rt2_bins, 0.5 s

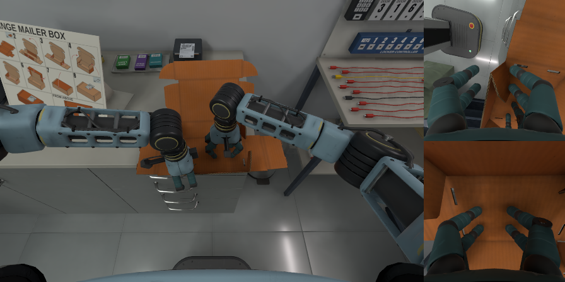R 467 -38 912, 0 0 -100, -5 100 0, 40, tips 19 -28 131, 19 28 131, -19 28 131, -19 -28 131. L 374 74 928, 1 -8 -100, 98 22 -1, 49, tips 18 33 131, 19 -33 131, -19 -33 131, -19 34 131. Base. Head 0 56. Camera 121 0 1486, 55 0 -83, 0 -100 0

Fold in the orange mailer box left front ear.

0 128 128 128 128 128 128 154 128 128 128 128 128 128 128 128 128 128 127 129 128 128 128 128 128 128 141 128 128 128 128 128 128 128 128 128 128 127 128 128 128 128 128 128
